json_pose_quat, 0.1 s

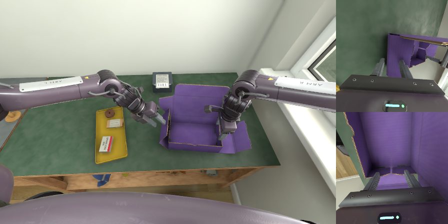R 469 -197 79, 1 0 -100, 100 1 1, 70. L 463 84 106, 1 -55 -83, -1 -83 55, 42. Base. Head 6 54. Camera 126 10 672, 58 6 -81, 10 -100 0
{"right": {"position": [0.469, -0.197, 0.079], "rotation": [0.004, 0.702, 0.712, 0.002], "gripper": 0.070}, "left": {"position": [0.463, 0.084, 0.106], "rotation": [0.289, 0.957, -0.001, 0.007], "gripper": 0.042}, "base": [0.000, 0.000, 0.000], "head": [0.098, 0.948]}

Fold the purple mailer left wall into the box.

{"right": {"position": [0.464, -0.199, 0.065], "rotation": [-0.002, 0.702, 0.712, 0.001], "gripper": 0.072}, "left": {"position": [0.465, 0.048, 0.106], "rotation": [0.251, 0.968, -0.001, 0.007], "gripper": 0.070}, "base": [0.000, 0.000, -0.001]}
